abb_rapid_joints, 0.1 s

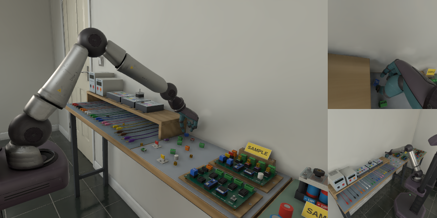R joints 2 36 -14 85 12 19 13, 688 -111 43, 12 14 -98, 87 -49 4, 13, tips 15 27 125, 15 67 125, 7 43 75, -10 40 66, -21 39 60. Torso joints 536. Base. Camera -24 -720 375, 65 72 -24, 75 -66 6
MoveAbsJ [1.5,36.0,-14.0,85.2,12.1,19.3,12.5], vmax, fine, tool0;
g_MoveTo 13.3;
Set_thumb [15.4,26.8,124.8];
Set_index [15.4,67.0,125.5];
Set_middle [6.7,43.3,74.7];
Set_ring [-9.9,40.2,66.2];
Set_little [-21.5,39.0,59.5];
Set_torso [536.1];
Set_base [0.0,0.0,0.0];

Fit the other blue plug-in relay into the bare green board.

MoveAbsJ [0.2,37.4,-14.8,85.3,11.8,18.3,13.6], vmax, fine, tool0;
g_MoveTo 13.5;
Set_thumb [15.5,26.7,124.8];
Set_index [15.3,67.3,125.5];
Set_middle [6.6,43.3,74.7];
Set_ring [-10.0,40.3,65.7];
Set_little [-21.4,39.0,59.8];
